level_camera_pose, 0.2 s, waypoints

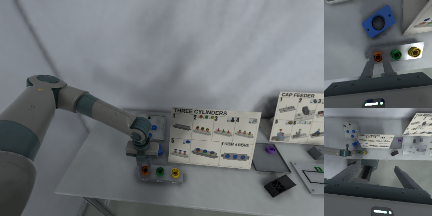R 278 -4 297, 0 100 0, 98 0 -22, 128. L -81 642 296, -1 100 -9, 100 0 -9, 30. Base. Camera 701, 0 66 75, 100 0 0
R570499324500600500598500478128 L480660324499600491600500491030 B500500500

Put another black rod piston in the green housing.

L480660324500600491600500491030
